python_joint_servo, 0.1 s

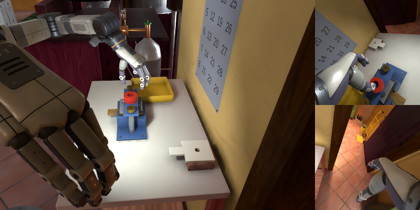R joints 97 13 -57 79 55 -106 52, 624 -35 399, 0 0 -100, 100 0 0, 96, tips 15 -12 123, 21 106 124, 4 106 125, -13 107 122, -28 104 102. L joints 104 102 -95 117 82 -63 16, 433 485 201, 0 0 -100, -100 0 0, 65, tips 15 -7 125, 23 -87 125, 6 -87 125, -10 -40 66, -21 -39 60. Torso joints 639. Base. Camera 785 -161 598, -30 77 -56, 92 38 3
right.servo_j([1.687, 0.224, -0.989, 1.372, 0.952, -1.850, 0.903])
right.gripper.move(0.096)
right.move_thumb(0.015, -0.012, 0.123)
right.move_index(0.021, 0.106, 0.124)
right.move_middle(0.004, 0.106, 0.125)
right.move_ring(-0.013, 0.107, 0.122)
right.move_little(-0.028, 0.104, 0.102)
left.servo_j([1.821, 1.788, -1.661, 2.040, 1.425, -1.108, 0.281])
left.gripper.move(0.065)
left.move_thumb(0.015, -0.007, 0.125)
left.move_index(0.023, -0.087, 0.125)
left.move_middle(0.006, -0.087, 0.125)
left.move_ring(-0.010, -0.040, 0.066)
left.move_little(-0.021, -0.039, 0.060)
torso.move(0.639)
base.move(0.000, 0.000, 0.000)

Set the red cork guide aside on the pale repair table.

left.servo_j([1.746, 1.817, -1.742, 2.017, 1.384, -0.957, 0.248])
left.gripper.move(0.066)
left.move_thumb(0.015, -0.006, 0.125)
left.move_index(0.024, -0.088, 0.125)
left.move_ring(-0.011, -0.040, 0.066)
